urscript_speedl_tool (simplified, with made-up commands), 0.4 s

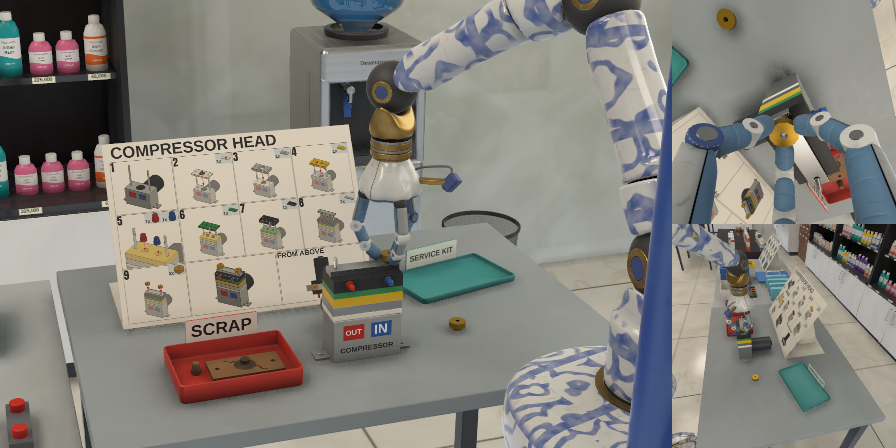R 83 637 1543, 0 100 1, -65 1 -76, 20, tips 0 -18 145, 16 9 146, -15 10 146. Base. Camera 797, 0 36 93, 100 -1 0

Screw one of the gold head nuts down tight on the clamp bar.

speedl(in_tool([0.002, 0.001, 0.000, 0.00, 0.00, 1.74]), a=5)
rq_move(246)
set_thumb([0.000, 0.000, 0.000])
set_index([0.000, 0.000, 0.000])
set_middle([-0.003, -0.002, 0.003])
set_base([0.000, 0.000, 0.000])
